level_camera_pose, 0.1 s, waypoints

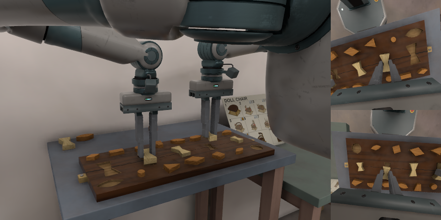R 140 257 767, 1 100 0, -92 0 -39, 19. L -50 275 654, 0 100 0, -94 0 -35, 22. Base. Camera 318, 0 23 97, 100 0 0
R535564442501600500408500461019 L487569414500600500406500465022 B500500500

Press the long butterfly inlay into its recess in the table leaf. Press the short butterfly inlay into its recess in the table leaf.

R535564442501600499408500461008 L487571414500600500406500465010
